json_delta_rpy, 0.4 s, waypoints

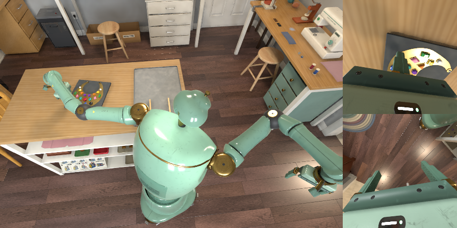R 258 -565 193, 0 0 -100, 0 100 0, 110. L 22 793 50, 2 1 -100, 89 46 2, 0. Base. Camera -204 -185 1009, 45 30 -84, 56 -83 0

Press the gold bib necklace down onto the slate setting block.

{"right": {"position": {"x": 0.0, "y": 0.0, "z": -0.1}}, "left": {"position": {"x": 0.9, "y": -0.6, "z": -5.6}, "rotation": {"roll": 0.2, "pitch": -0.1, "yaw": 0.1}}}
